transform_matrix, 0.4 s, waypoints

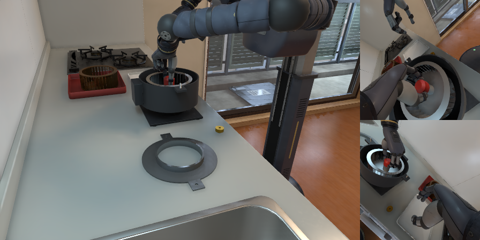R 417 -124 206, 0 0 -100, 98 21 0, 46, tips 15 16 124, 24 77 125, 7 77 125, -10 40 66, -22 39 60. L 519 100 123, 0 0 -100, 12 99 0, 30, tips 16 -24 124, 24 -69 125, 6 -69 125, -10 -43 56, -22 -42 51. Base. Camera 785 979 454, -29 -83 -47, -95 32 2
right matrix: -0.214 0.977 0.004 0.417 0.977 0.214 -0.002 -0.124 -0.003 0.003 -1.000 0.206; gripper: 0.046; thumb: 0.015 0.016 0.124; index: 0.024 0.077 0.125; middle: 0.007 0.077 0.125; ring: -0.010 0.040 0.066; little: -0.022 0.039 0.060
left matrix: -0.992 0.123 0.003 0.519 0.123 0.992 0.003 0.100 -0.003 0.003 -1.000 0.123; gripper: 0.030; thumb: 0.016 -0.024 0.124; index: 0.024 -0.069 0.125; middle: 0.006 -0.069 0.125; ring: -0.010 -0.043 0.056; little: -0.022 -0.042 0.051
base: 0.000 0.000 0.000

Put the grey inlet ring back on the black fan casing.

right matrix: -0.215 0.977 0.003 0.417 0.977 0.215 -0.002 -0.125 -0.002 0.002 -1.000 0.206; index: 0.024 0.078 0.125; little: -0.021 0.039 0.059
left matrix: -0.521 0.853 0.004 0.520 0.854 0.521 0.004 0.099 0.001 0.006 -1.000 0.124; gripper: 0.015; thumb: 0.016 -0.047 0.117; index: 0.023 -0.058 0.122; middle: 0.006 -0.059 0.121; little: -0.021 -0.042 0.051
